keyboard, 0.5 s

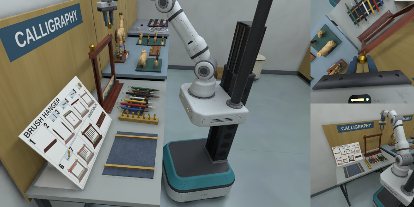R -274 266 1249, 1 100 0, -63 1 -78, 29. Base. Camera 687, 1 56 83, 100 -2 0

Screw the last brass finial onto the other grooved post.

> a3 f9 s5 q1 x29
